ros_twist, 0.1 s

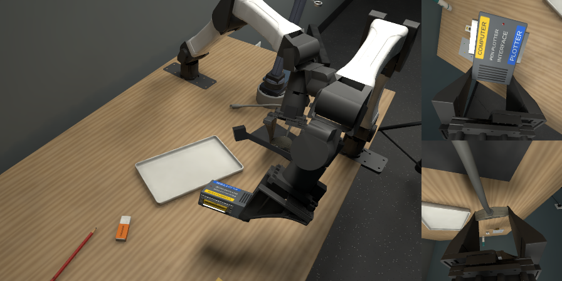R 238 166 69, 46 12 -88, -27 96 -1, 61. L 539 239 168, 50 -18 -85, -86 -24 -46, 70. Camera 946 428 724, -61 -43 -67, -60 80 4

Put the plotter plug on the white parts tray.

right_twist: {linear: {x: 0.026, y: -0.016, z: -0.001}, angular: {x: -0.02, y: 0.01, z: -0.08}}
right_gripper: {position: 0.051}
left_twist: {linear: {x: 0.008, y: 0.001, z: 0.005}, angular: {x: -0.02, y: -0.02, z: 0.04}}
left_gripper: {position: 0.060}
